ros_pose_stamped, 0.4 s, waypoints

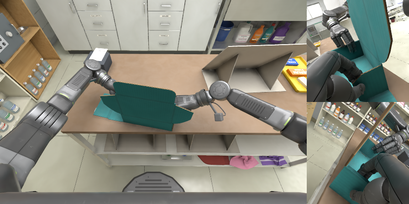R 371 -90 888, -7 28 -96, 4 96 28, 7, tips 13 34 125, 23 57 125, 6 55 123, -10 43 54, -22 42 51. L 431 130 892, -45 -30 -84, 19 89 -42, 0, tips 16 -42 123, 23 -55 125, 6 -53 124, -10 -43 56, -22 -42 50. Base. Head 0 55. Camera 62 -1 1454, 57 0 -82, 0 -100 0
right_pose: {position: {x: 0.3708, y: -0.0901, z: 0.8881}, orientation: {x: -0.014, y: -0.989, z: -0.143, w: 0.038}}
right_gripper: {position: 0.0065}
right_thumb: {thumb_x: 0.0132, thumb_y: 0.0344, thumb_z: 0.1247}
right_index: {index_x: 0.0227, index_y: 0.0566, index_z: 0.1253}
right_middle: {middle_x: 0.0064, middle_y: 0.0552, middle_z: 0.1230}
right_ring: {ring_x: -0.0105, ring_y: 0.0433, ring_z: 0.0540}
right_little: {little_x: -0.0219, little_y: 0.0417, little_z: 0.0508}
left_pose: {position: {x: 0.4306, y: 0.1303, z: 0.8917}, orientation: {x: -0.141, y: -0.948, z: 0.189, w: 0.212}}
left_gripper: {position: 0.0000}
left_thumb: {thumb_x: 0.0161, thumb_y: -0.0420, thumb_z: 0.1227}
left_index: {index_x: 0.0235, index_y: -0.0551, index_z: 0.1248}
left_middle: {middle_x: 0.0059, middle_y: -0.0526, middle_z: 0.1236}
left_ring: {ring_x: -0.0098, ring_y: -0.0434, ring_z: 0.0558}
left_little: {little_x: -0.0222, little_y: -0.0418, little_z: 0.0505}
base: {forward: 0.0000, left: 0.0000, turn_left: 0.000}
head: {pan: 0.000, tilt: 0.960}

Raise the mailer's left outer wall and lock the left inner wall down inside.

right_pose: {position: {x: 0.3677, y: -0.0902, z: 0.8880}, orientation: {x: -0.018, y: -0.988, z: -0.141, w: 0.064}}
right_gripper: {position: 0.0000}
right_thumb: {thumb_x: 0.0182, thumb_y: 0.0636, thumb_z: 0.1121}
right_index: {index_x: 0.0207, index_y: 0.0436, index_z: 0.1203}
right_middle: {middle_x: 0.0052, middle_y: 0.0482, middle_z: 0.1195}
right_ring: {ring_x: -0.0105, ring_y: 0.0431, ring_z: 0.0554}
right_little: {little_x: -0.0214, little_y: 0.0418, little_z: 0.0510}
left_pose: {position: {x: 0.4306, y: 0.1314, z: 0.8908}, orientation: {x: -0.141, y: -0.949, z: 0.189, w: 0.210}}
left_thumb: {thumb_x: 0.0110, thumb_y: -0.0610, thumb_z: 0.1137}
left_index: {index_x: 0.0195, index_y: -0.0351, index_z: 0.1148}
left_middle: {middle_x: 0.0049, middle_y: -0.0396, middle_z: 0.1146}
left_ring: {ring_x: -0.0100, ring_y: -0.0431, ring_z: 0.0563}
left_little: {little_x: -0.0213, little_y: -0.0411, little_z: 0.0512}
base: {forward: 0.0000, left: 0.0001, turn_left: 0.000}
